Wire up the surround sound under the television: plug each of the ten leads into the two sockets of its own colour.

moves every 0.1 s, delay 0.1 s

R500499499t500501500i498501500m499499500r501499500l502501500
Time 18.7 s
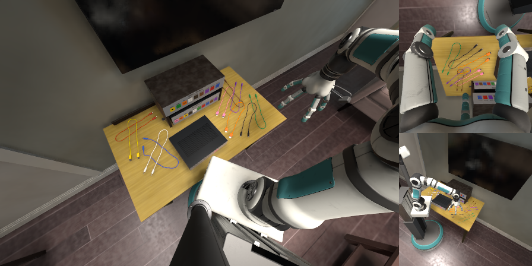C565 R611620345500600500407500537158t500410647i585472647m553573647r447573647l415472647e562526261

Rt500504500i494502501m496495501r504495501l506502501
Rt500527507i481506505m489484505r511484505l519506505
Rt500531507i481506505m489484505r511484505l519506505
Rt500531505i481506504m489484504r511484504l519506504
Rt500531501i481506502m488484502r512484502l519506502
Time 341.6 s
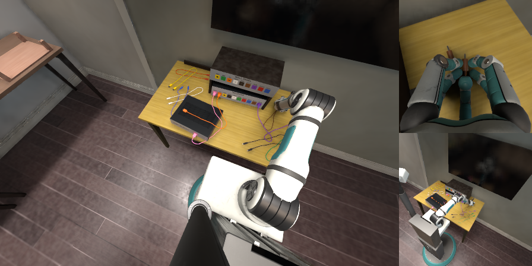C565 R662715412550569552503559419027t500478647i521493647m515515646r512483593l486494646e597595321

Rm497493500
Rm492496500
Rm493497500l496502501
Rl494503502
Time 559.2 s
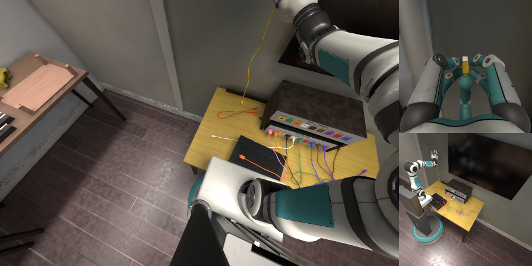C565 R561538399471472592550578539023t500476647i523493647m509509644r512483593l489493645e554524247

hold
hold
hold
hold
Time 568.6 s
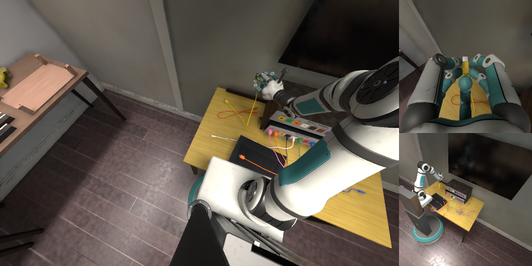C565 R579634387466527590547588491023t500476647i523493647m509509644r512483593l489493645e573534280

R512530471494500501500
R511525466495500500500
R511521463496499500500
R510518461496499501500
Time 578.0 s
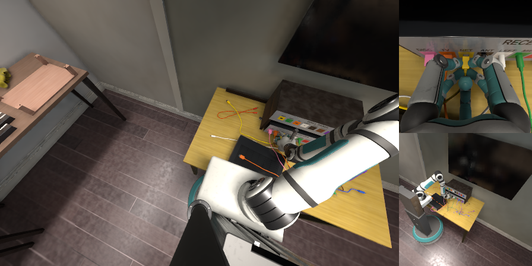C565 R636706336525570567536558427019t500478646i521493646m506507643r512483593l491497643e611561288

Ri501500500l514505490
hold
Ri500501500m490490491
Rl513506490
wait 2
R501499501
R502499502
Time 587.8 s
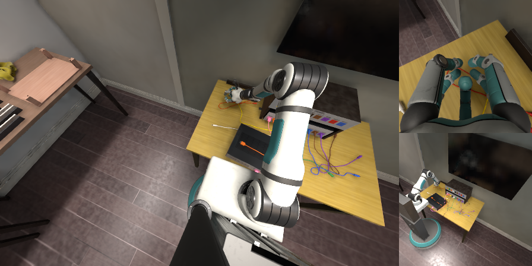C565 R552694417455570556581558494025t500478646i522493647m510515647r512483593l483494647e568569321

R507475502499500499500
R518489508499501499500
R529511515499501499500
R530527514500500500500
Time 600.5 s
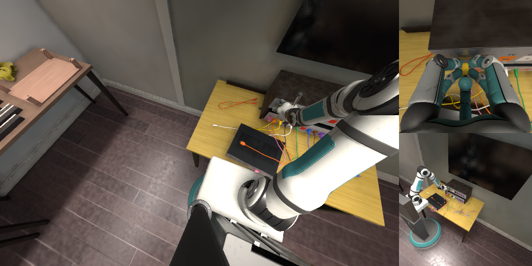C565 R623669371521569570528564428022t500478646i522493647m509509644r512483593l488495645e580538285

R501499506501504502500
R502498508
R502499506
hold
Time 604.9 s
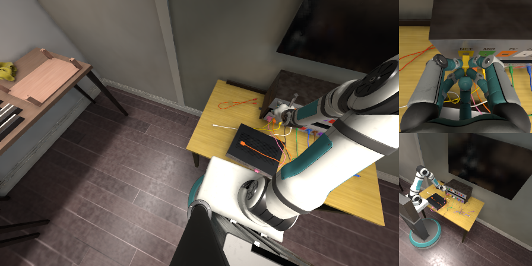C565 R621670368527570567534558426018t500479645i522493646m506506644r512483593l492496644e578537285

hold
R502499501
R503499503
R503498505
R504497508
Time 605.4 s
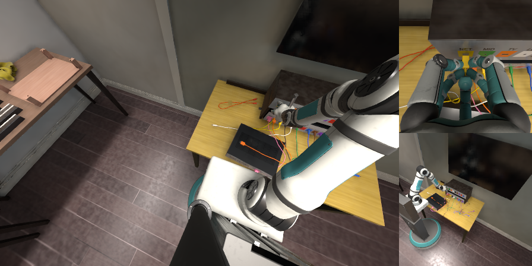C565 R622670368527570566534558426017t500480644i522493646m506507644r512483593l492497644e579538285

R505496511t500495504
R506495512t500493506m492487490
R506494512t500494505l517502489
R505494510t500500501m492486490l516503489
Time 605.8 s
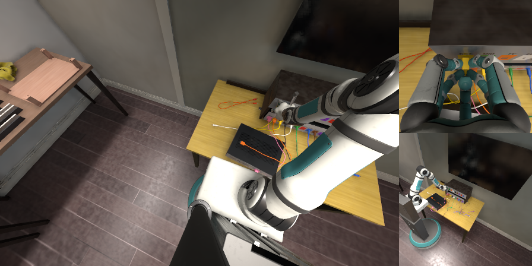C565 R623669371527570566534557425022t500475648i522493646m505510644r512483593l489499644e579538286

Rt500502498
R504495509t500503498
hold
hold
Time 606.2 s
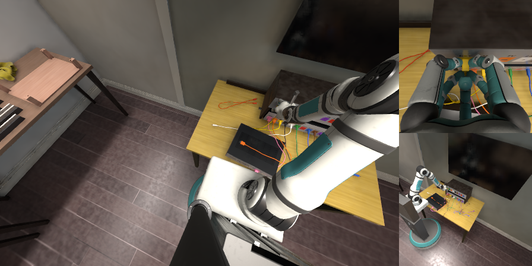C565 R623669371526571566533557425022t500477647i522493646m503512645r512483593l487502644e578538286

hold
R502498504
R500499499
R499500497
R499501496m492486490l516503489
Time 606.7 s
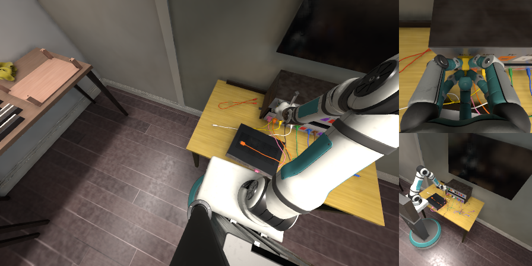C565 R622669370527570566534558425020t500478647i522493646m505509644r512483593l490498644e578538285

Rl514505490
R500499498m489490490l513507490
R500499499l512508490
hold
Rm502502499l497499499
Rm505507500l492497500
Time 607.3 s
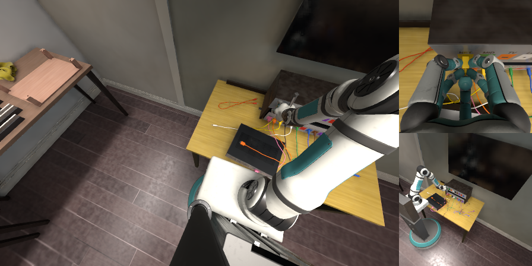C565 R622670369527569567534558426020t500478647i522493646m506507644r512483593l491497643e578538285

hold
Rm505507500l492497500
Rm502503502l496499502
Rm500501503l500500503
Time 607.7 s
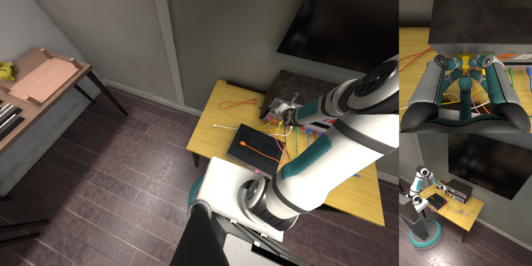C565 R622670369527569567534558426025t500478647i522493646m512514643r512483593l483494643e578538285

Rm498498502l503502502
Rm498498502l502501502
hold
Rl500500501
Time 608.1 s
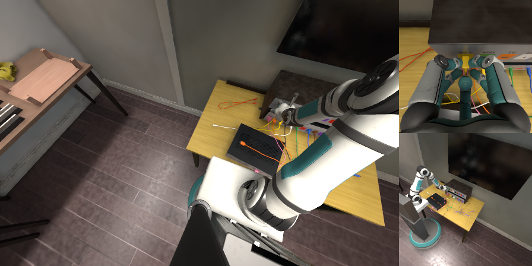C565 R622670369527569567534558426024t500478647i522493646m510513647r512483593l484495646e578538285

hold
hold
R495486492501501501500
R489474488502502501500
R479475494504507503500
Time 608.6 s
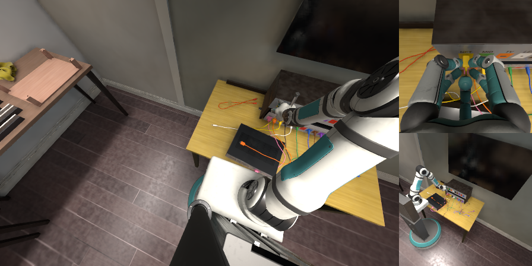C565 R620664367527569567532559426024t500478647i522493646m510513647r512483593l484495647e575534279

R472486505506512504500
R471497513506513504500
R474503516505513502500
R477507516503513501500
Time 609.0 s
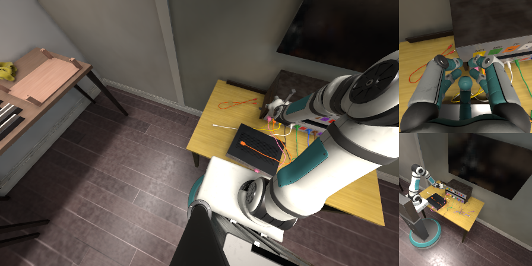C565 R608661372537565567516567427024t500478647i522493646m510513647r512483593l484495647e567533281

R479511516501514501500
R481515518500515501500
R482518520499516500500
R484522522498518499500
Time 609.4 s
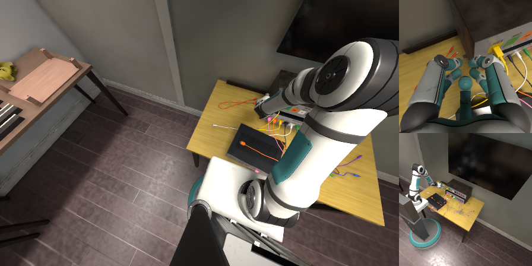C565 R600668380550565557499567426024t500478647i522493646m510513647r512483593l484495647e561539294

R486526525498519499500
R489529529497520498500
R492531532497521498500
R493531532497522499500
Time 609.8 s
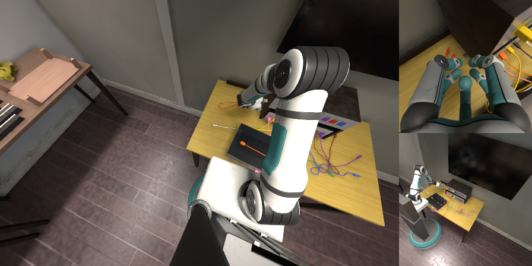C565 R595681392566565537479564426024t500478647i522493646m510513647r512483593l484495647e554555312

R495529532497521500500
R497530530497520502500
R497532528498519503500
R498533523499516504500
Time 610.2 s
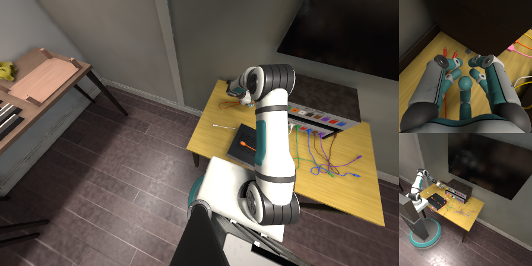C565 R593695405573568512456559433024t500478647i522493646m510513647r512483593l484495647e551579327

R499532514500510503500
R500526506501504501500
R501513501
hold
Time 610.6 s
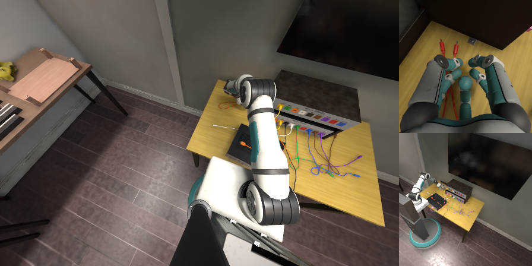C565 R593707409572569504448558437024t500478647i522493646m510513647r512483593l484495647e551593331

hold
hold
R500499499
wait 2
R515504507
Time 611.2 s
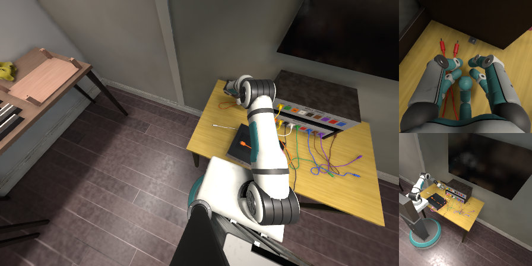C565 R593707409572569505448558437024t500478647i522493646m510513647r512483593l484495647e551593331

R530510515
R537513518500499501500
R534512516501498501500
R521510509
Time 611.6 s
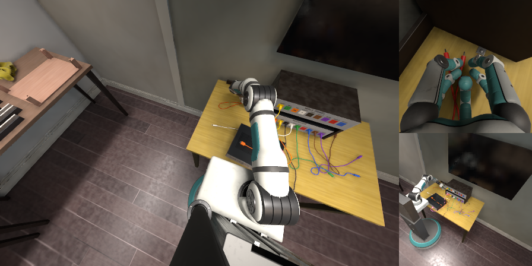C565 R607712416571570506448558437024t500478647i522493646m510513647r512483593l484495647e558604333

R506508502
R500505499
R500502499
Rm498502500l500501501
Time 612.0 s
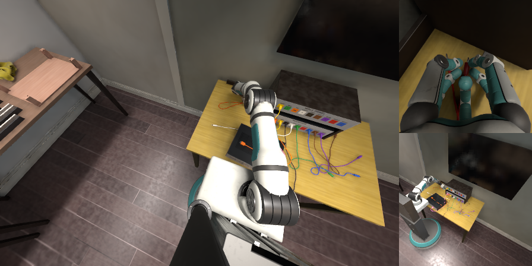C565 R608714417571570506449558437024t500478647i522493646m511512647r512483593l485494646e559607334

Rm497503500l499502501
Rm496504499l498503501
R500501498m495505499l497504501
Rm495506500l495504501
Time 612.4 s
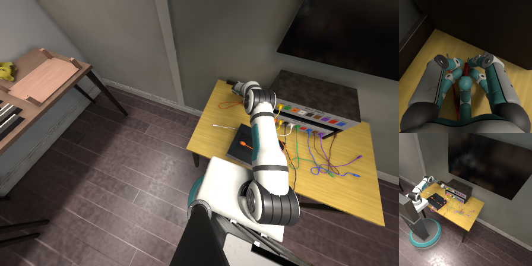C565 R608714418571570507449558437023t500478647i522493646m509513645r512483593l486495646e559607334

Rm497506502l494504502
hold
R500502498
hold
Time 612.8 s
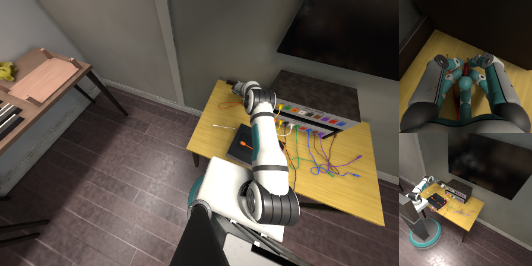C565 R608714418571570507449558437023t500478647i522493646m508513646r512483593l485496647e559607334

Rm503500501l499499500
Rm504500502
Rm506500503l499498500
R501502498l497499501
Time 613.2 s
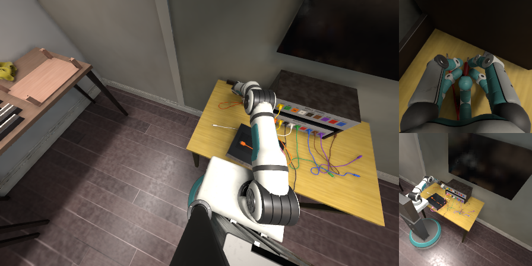C565 R608715418571570507449558437023t500478647i522493646m511511646r512483593l486494646e559607334

R501502498m503505503l495500502
Rm499508503l493501503
hold
hold
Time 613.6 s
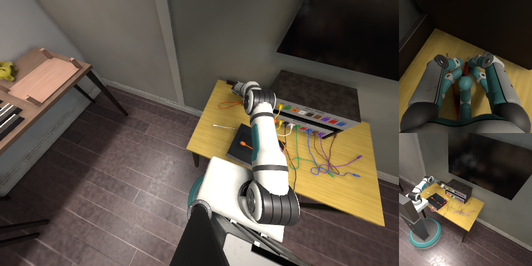C565 R608715418571570507449558437024t500478647i522493646m512511647r512483593l486494646e559607334

hold
Rm492494498l507503499
Rm487488490l515506490
hold
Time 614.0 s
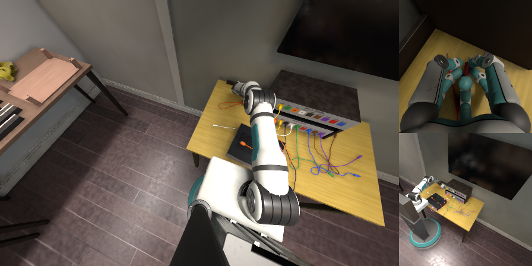C565 R608715418571570507449558437021t500478647i522493646m509508647r512483593l489495645e559608334

Rm491494493l509506492
Rm491496495l507507494
Rl507507495
hold
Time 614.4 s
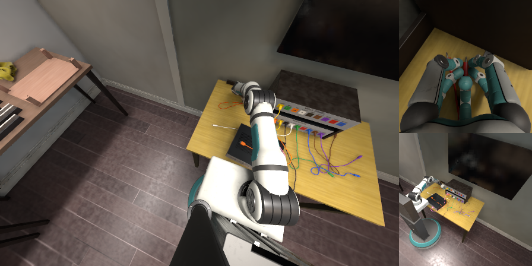C565 R608715417571570507449558437021t500478647i522493646m510507645r512483593l490495643e559608334

R500500498
hold
hold
Rm487489489l514507490
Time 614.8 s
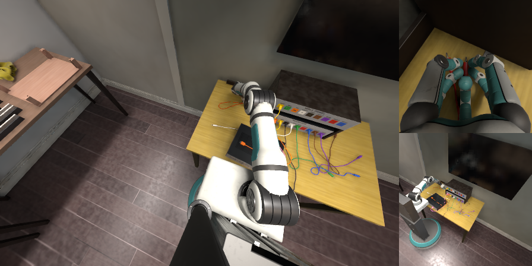C565 R608715417571570507449558437021t500478647i522493646m510507645r512483593l490495644e559608334

Rm487489490
hold
Rm487490490
hold
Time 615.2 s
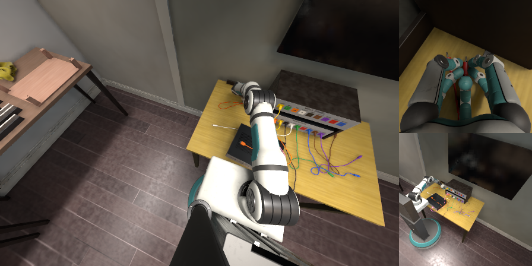C565 R608715417571570506449558437020t500478647i522493646m510506645r512483593l491494643e559608333

hold
hold
hold
hold
R500496498
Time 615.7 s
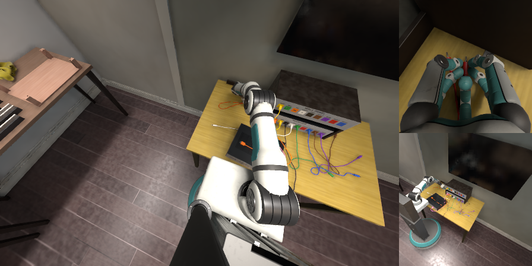C565 R608715417571570506449558437020t500478647i522493646m510506645r512483593l491494643e559608333

R500493498
R501490499
R501489500
R501492499
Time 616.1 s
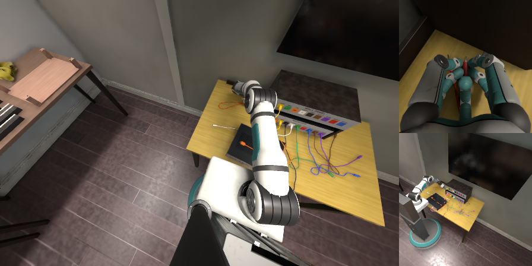C565 R608712417571570507449558437020t500478647i522493646m510506645r512483593l491495643e559604333

hold
hold
hold
R499482499500500499500
R497464500500499498500
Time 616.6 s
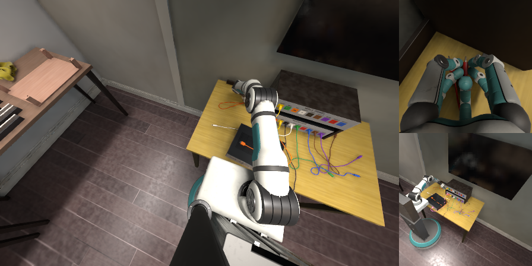C565 R608711417571570506449558437020t500478647i522493646m510506645r512483593l491495643e559602333

R493453500499498498500
R490451498499498497500
R488449497499498496500
R487449497499498496500
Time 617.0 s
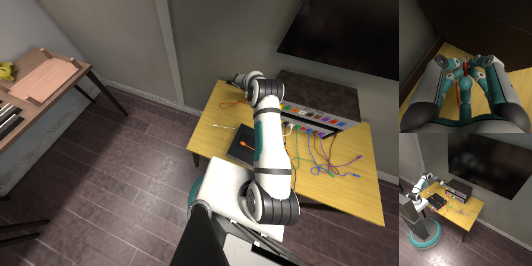C565 R605691417574567508453560435020t500478647i522493646m510506645r512483593l491495643e555586329

R488449497499497496500
R488449497500497496500
R487449496500498495500
R488449496500498495500
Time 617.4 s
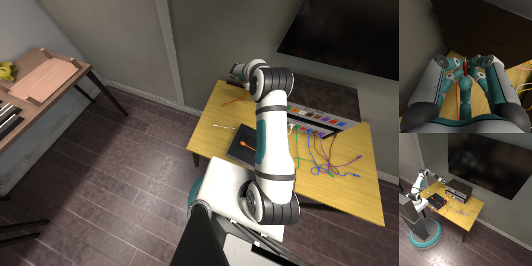C565 R599669416578562511460562433020t500478647i522493646m510506645r512483593l491495643e552572323

R488449496500497496500
R490448497500497496500
R491448497501497495500
R492449497501497495500
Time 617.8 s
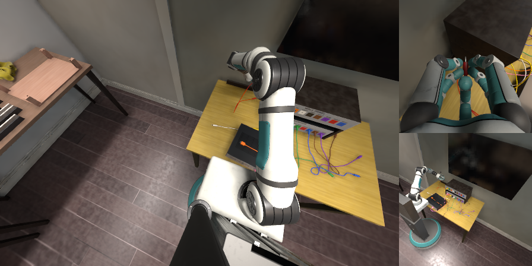C565 R594647416581557515467565431020t500478647i522493646m510506645r512483593l491495643e549560316

R495448498501497496500
R497448498501497496500
R497447498502497496500
R497447499502497496500
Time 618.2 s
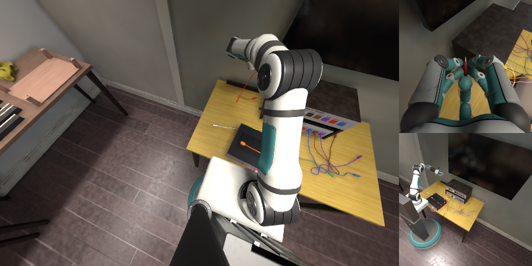C565 R592624415584551520475568431020t500478647i522493646m510506645r512483593l491495643e548551308

R499447499502497495500
R500448498502497495500
R500448497502497496500
R500447497502497496500
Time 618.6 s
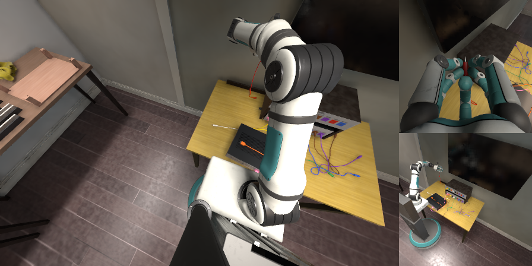C565 R591601415586545526483571432020t500478647i522493646m510506645r512483593l491495643e548544301

R501448497502497496500
R501449496502497496500
R501448495503497496500
R502448494503497496500
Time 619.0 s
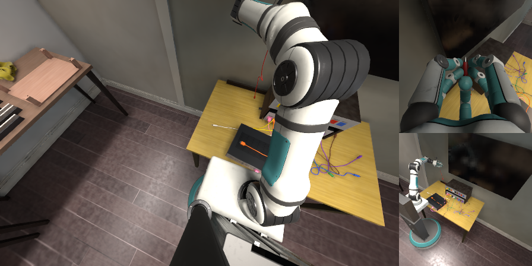C565 R591579415587539531491574433020t500478647i522493646m510506645r512483593l491495643e548539294

R504448493502496496500
R505449492502496496500
R506449490503497496500
R507450490503497496500
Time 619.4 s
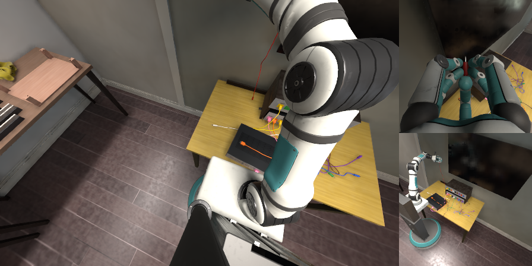C565 R592556412587533537499577436020t500478647i522493646m510506645r512483593l491495643e549535287

R508450489503497496500
R510451488503498495500
R511451485503498495500
R510453484502497496500
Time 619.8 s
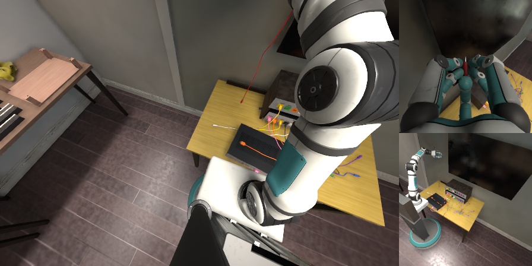C565 R596535408587525541506579439020t500478647i522493646m510506645r512483593l491495643e551532281

R508452482503497496500
R507453480503497495500
R506455477503497496500
R505456474503497496500
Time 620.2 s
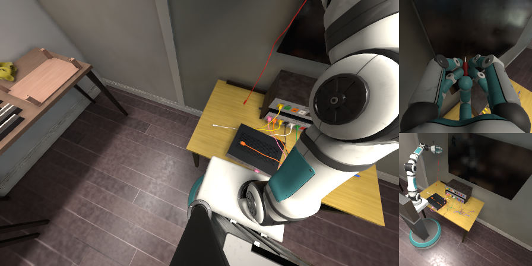C565 R599514401587518546514580442020t500478647i522493646m510506645r512483593l491495643e552529272

R504457470502496496500
R503460468502496496500
R505464464502497497500
R508469461501498498500
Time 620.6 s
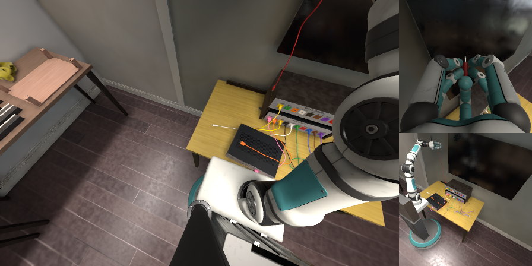C565 R600496389585511552522581446020t500478647i522493646m510506645r512483593l491495643e553526260

R513475458500499498500
R518483457500500498500
R524491457499502498500
R529496459498503499500
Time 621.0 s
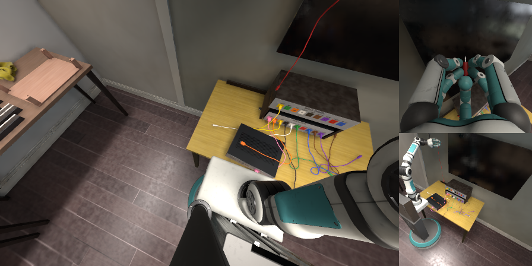C565 R606487371585508553525581447020t500478647i522493646m510506645r512483593l491495643e554524244

R534500464498504499500
R535502470499504499500
R523502483499503500500
hold
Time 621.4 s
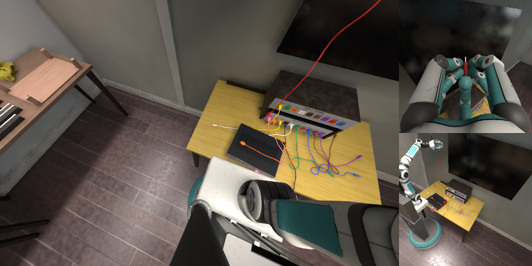C565 R620487357587508548524579444020t500478647i522493646m510506645r512483593l491495643e552525236

R501500499
hold
hold
hold
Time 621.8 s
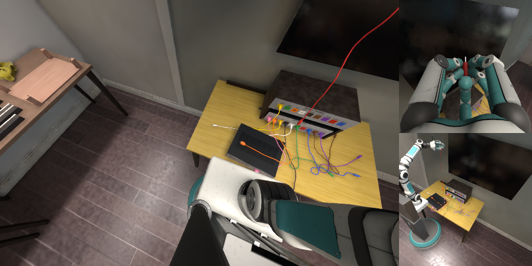C565 R621487357588509547523579443020t500478647i522493646m510506645r512483593l491495643e552525236

hold
hold
R519502490500502499500
R537505481499504498500
